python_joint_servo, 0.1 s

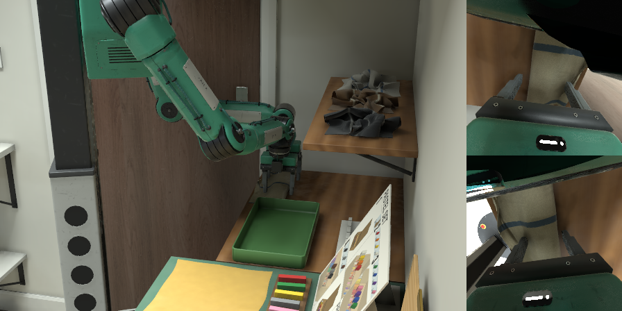R joints 31 0 -64 65 28 -81 -13, 496 65 816, 0 0 -100, 93 -37 0, 74. L joints 13 5 -19 79 9 -89 -93, 533 165 822, 1 0 -100, -93 36 -1, 90. Torso joints 882. Base. Camera 113 -1744 1629, 12 93 -35, 99 -13 -1
right.servo_j([0.534, -0.006, -1.112, 1.131, 0.480, -1.410, -0.226])
right.gripper.move(0.074)
left.servo_j([0.222, 0.083, -0.340, 1.374, 0.149, -1.549, -1.621])
left.gripper.move(0.090)
torso.move(0.882)
base.move(0.000, 0.000, 0.000)

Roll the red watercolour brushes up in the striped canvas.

right.servo_j([0.533, -0.008, -1.113, 1.129, 0.479, -1.410, -0.225])
left.servo_j([0.233, 0.080, -0.341, 1.349, 0.151, -1.536, -1.624])
left.gripper.move(0.082)
